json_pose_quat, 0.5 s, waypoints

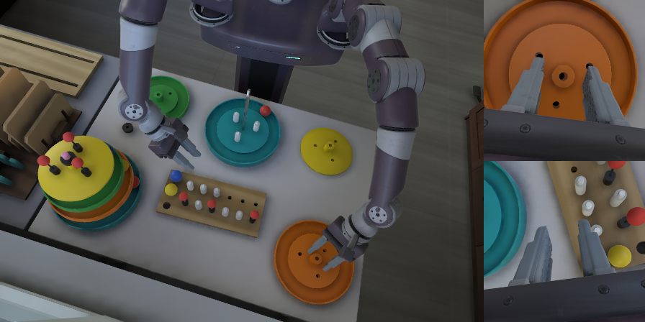R 488 -160 120, 12 56 -82, 98 -22 -1, 32. L 676 224 68, 39 -33 -86, -65 -76 0, 46. Base. Camera 837 -24 887, -44 0 -90, -16 98 8
{"right": {"position": [0.488, -0.160, 0.120], "rotation": [0.193, -0.746, -0.594, -0.231], "gripper": 0.032}, "left": {"position": [0.676, 0.224, 0.068], "rotation": [0.092, 0.904, -0.336, 0.249], "gripper": 0.046}, "base": [0.000, 0.000, 0.000]}

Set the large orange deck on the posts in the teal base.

{"left": {"position": [0.676, 0.222, 0.040], "rotation": [0.093, 0.904, -0.336, 0.248]}}
